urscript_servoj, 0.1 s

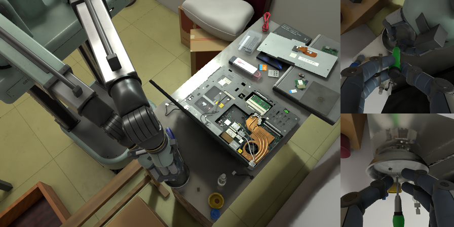R joints -3 69 73 9 -24 -103, 681 -124 36, 70 10 -71, -15 99 -1, 11, tips 0 -14 146, 12 14 147, -12 14 147. L joints -28 90 257 -9 -86 -17, 682 -122 144, 14 11 -98, -71 71 -2, 6, tips 0 11 145, 12 -11 146, -12 -13 146. Torso joints 636. Camera 864 -259 828, -36 32 -87, 78 62 -10
servoj([-0.0476, 1.2041, 0.073, 0.1602, -0.4234, -1.7932]) # right
rq_move(233) # right
set_thumb([0.000, -0.014, 0.146]) # right
set_index([0.012, 0.014, 0.147]) # right
set_middle([-0.012, 0.014, 0.147]) # right
servoj([-0.4886, 1.5698, 0.257, -0.1598, -1.4976, -0.2914]) # left
rq_move(242) # left
set_thumb([0.000, 0.011, 0.145]) # left
set_index([0.012, -0.011, 0.146]) # left
set_middle([-0.012, -0.013, 0.146]) # left
set_torso([0.636])

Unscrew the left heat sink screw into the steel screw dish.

rq_move(253) # right
set_thumb([0.000, -0.009, 0.146]) # right
set_index([0.012, 0.009, 0.147]) # right
set_middle([-0.012, 0.008, 0.147]) # right
servoj([-0.4902, 1.5699, 0.257, -0.1600, -1.4978, -0.2898]) # left
rq_move(255) # left
set_thumb([0.000, -0.004, 0.138]) # left
set_index([0.012, 0.000, 0.141]) # left
set_middle([-0.012, 0.000, 0.141]) # left
